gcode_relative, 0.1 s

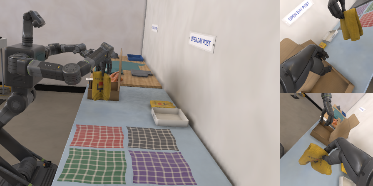R 502 26 284, 0 7 -100, -1 100 7, 1, tips 17 37 125, 23 54 126, 9 52 127, -12 47 122, -28 49 109. L 424 286 242, 22 -13 -97, -84 47 -26, 30, tips 15 -24 124, 21 -69 125, 4 -69 125, -13 -70 122, -27 -72 110. Base. Camera 564 -1726 674, 11 95 -28, 99 -9 10

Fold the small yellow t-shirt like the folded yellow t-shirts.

T1 G91 G1 X0.2 Y-6.1 Z3.6 A0.0 B0.0 C0.0 S0.0
T2 G91 G1 X0.0 Y0.0 Z0.0 A0.0 B0.0 C0.0 S29.5
